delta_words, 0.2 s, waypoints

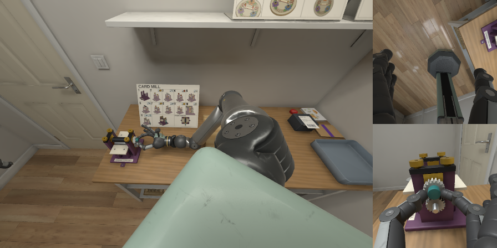R -261 582 399, -100 1 5, 5 0 100, 20, tips 0 -20 145, 23 88 140, 0 17 146, -23 88 140. L -549 331 85, 0 100 0, 59 0 81, 126, tips 0 76 145, 23 -74 147, 0 -74 147, -23 -74 147. Base. Head -54 48. Camera 703, 0 75 67, 100 0 0

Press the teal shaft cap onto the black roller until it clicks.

R right 1 open 14t500492500i500507495m500508500r500508495 L right 0 tipaway 0 B500500501
